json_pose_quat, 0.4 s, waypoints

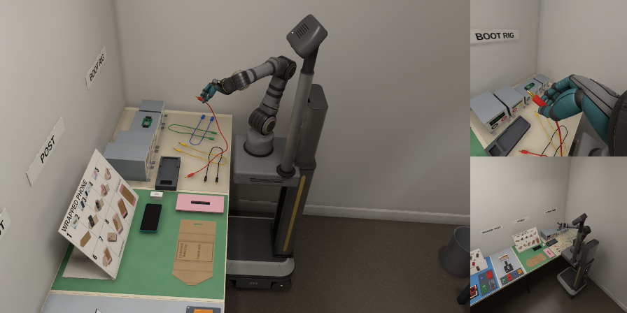R 328 103 419, 57 13 -81, 23 -97 0, 6, tips 13 29 104, 20 49 105, 6 47 105. Base. Camera 264 1514 1314, -5 -76 -65, -100 0 8
{"arm": {"position": [0.328, 0.103, 0.419], "rotation": [0.034, -0.945, -0.109, -0.306], "gripper": 0.006, "thumb": [0.013, 0.029, 0.104], "index": [0.020, 0.049, 0.105], "middle": [0.006, 0.047, 0.105]}, "base": [0.000, 0.000, 0.000]}

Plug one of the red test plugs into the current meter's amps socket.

{"arm": {"position": [0.282, 0.063, 0.304], "rotation": [0.002, -0.985, -0.012, -0.173], "gripper": 0.000, "thumb": [0.014, 0.040, 0.101], "index": [0.019, 0.045, 0.103], "middle": [0.005, 0.042, 0.102]}}
